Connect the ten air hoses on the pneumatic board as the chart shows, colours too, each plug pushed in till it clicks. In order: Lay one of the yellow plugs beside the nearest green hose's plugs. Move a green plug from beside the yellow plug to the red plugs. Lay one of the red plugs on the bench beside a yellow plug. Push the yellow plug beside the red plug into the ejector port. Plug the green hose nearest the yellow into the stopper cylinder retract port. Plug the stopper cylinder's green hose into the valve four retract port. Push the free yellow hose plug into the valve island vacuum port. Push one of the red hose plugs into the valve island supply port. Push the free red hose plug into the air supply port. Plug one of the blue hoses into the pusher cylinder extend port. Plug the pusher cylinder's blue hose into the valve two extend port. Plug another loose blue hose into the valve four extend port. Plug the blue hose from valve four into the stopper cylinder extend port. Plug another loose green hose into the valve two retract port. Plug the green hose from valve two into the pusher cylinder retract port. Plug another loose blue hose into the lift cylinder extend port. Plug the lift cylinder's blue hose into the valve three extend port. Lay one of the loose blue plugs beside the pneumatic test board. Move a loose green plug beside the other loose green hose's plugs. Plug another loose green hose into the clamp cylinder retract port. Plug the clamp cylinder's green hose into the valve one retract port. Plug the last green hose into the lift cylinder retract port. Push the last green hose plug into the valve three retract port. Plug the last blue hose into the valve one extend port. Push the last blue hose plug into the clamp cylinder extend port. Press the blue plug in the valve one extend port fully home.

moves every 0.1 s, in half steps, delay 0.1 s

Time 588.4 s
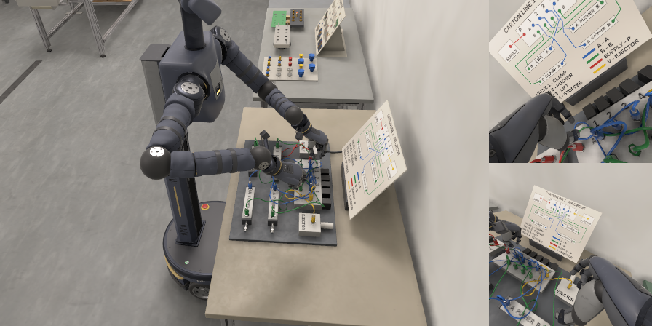C541 R524749513500594534600500500047t516505624i515589624m506544574r490540566l478539560e424689473 L559784586500600500400500507004t515467625i516439626m506457574r490460566l478461559e510752664

L502542499
L500536500
L498528501
L500518500
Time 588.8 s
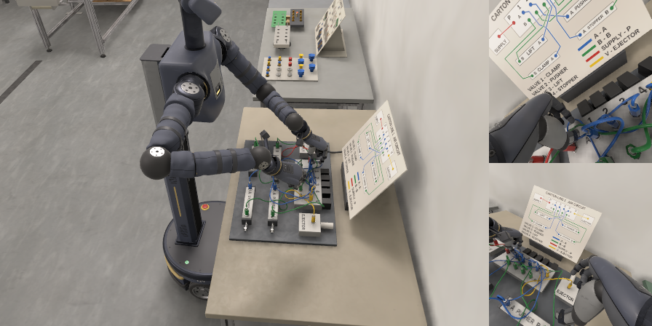C541 R524749513500594534600500500047t516505624i515589624m506544574r490540566l478539560e424689473 L559793586499600500400499506004t515467625i516439626m506457574r490460566l478461559e508754664

L501512502
hold
hold
Lt500495500i501505500
Li501506500
